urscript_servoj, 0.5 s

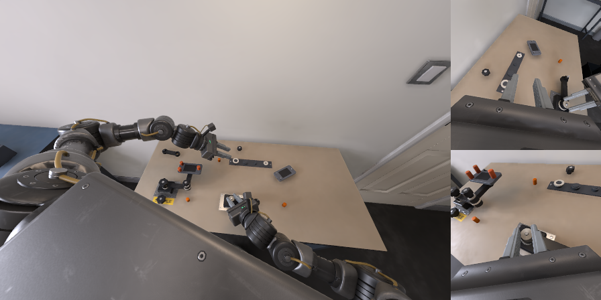R joints 27 16 -92 114 20 -54 -152, 349 108 64, 48 66 -58, 81 -59 1, 23. L joints 42 60 -62 118 -33 -7 -117, 494 197 168, 40 -72 -57, -87 -48 0, 32. Torso joints 815. Head 25 52. Camera 119 32 705, 56 26 -78, 43 -90 0
servoj([0.4775, 0.2836, -1.6115, 1.9874, 0.3443, -0.9464, -2.6542]) # right
rq_move(203) # right
servoj([0.7346, 1.0466, -1.0742, 2.0544, -0.5690, -0.1283, -2.0413]) # left
rq_move(181) # left
set_torso([0.815])
set_head([0.4401, 0.8996])

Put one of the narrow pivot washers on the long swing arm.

servoj([0.4775, 0.2824, -1.6112, 1.9862, 0.3435, -0.9477, -2.6534]) # right
rq_move(177) # right
